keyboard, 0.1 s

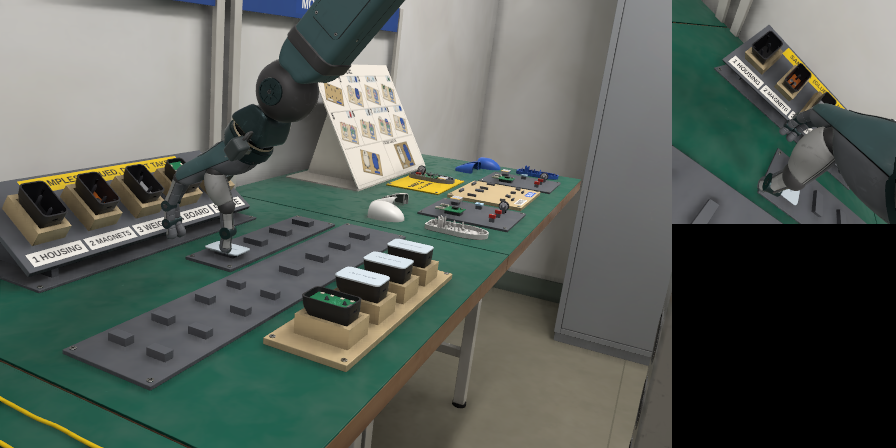R -164 263 812, -1 100 1, -88 -2 48, 70, tips 15 4 125, 24 89 125, 6 89 126. Base. Camera 310, 2 28 96, 100 -8 0

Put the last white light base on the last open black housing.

> x1 B -17 0 0.0
